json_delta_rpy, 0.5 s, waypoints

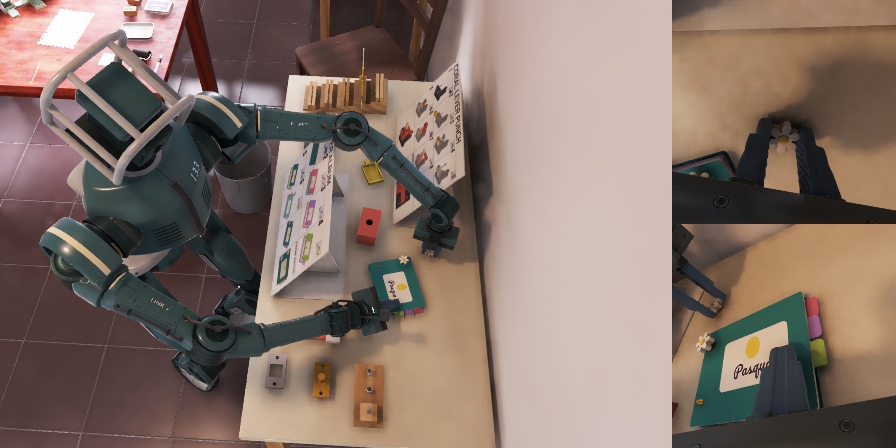R 587 191 29, 37 77 -52, 72 -59 -36, 0. L 592 390 17, 0 0 -100, 97 23 0, 23. Base. Camera 759 -392 1354, -28 45 -85, 84 54 2

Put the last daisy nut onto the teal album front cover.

{"right": {"position": {"x": 0.1, "y": -1.0, "z": -3.0}, "rotation": {"roll": -0.3, "pitch": 0.3, "yaw": 0.0}}, "left": {"position": {"x": -15.5, "y": -15.3, "z": 38.3}, "rotation": {"roll": 0.0, "pitch": 0.1, "yaw": 0.9}, "grip": 0.00}, "base": {"forward": 0.0, "left": 0.2, "turn_left": 0.0}}
